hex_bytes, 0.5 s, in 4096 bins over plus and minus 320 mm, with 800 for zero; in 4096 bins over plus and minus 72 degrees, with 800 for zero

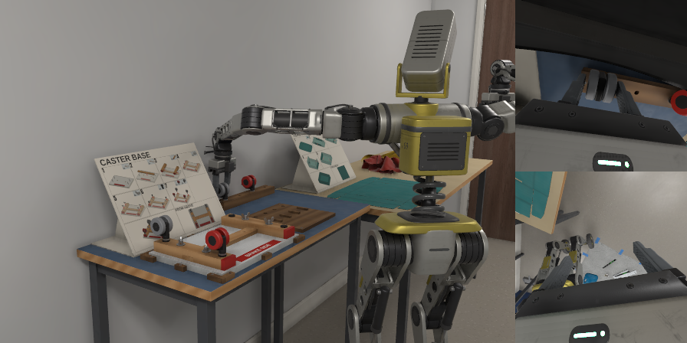R 884 188 1842, 0 100 0, 99 0 11, 110. L -138 436 1859, -6 100 4, 57 0 82, 54. Base. Camera 506, 0 19 98, 100 0 0

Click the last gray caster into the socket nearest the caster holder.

80080080080080080000080E7FE78D800800800B77800800800
